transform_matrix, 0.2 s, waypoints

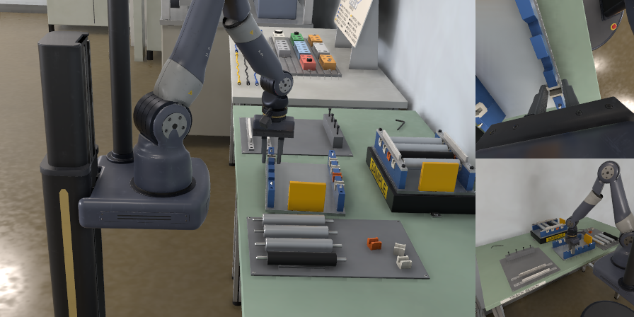R 347 186 46, 0 0 -100, -100 8 0, 30. Base. Camera 181 -1448 756, 4 92 -40, 100 -3 4
matrix: -0.075 -0.997 -0.002 0.347 -0.997 0.075 0.000 0.186 0.000 0.002 -1.000 0.046; gripper: 0.030
base: 0.000 0.000 0.000

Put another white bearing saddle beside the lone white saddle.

matrix: -0.076 -0.997 -0.002 0.347 -0.997 0.076 0.000 0.186 0.001 0.002 -1.000 0.063
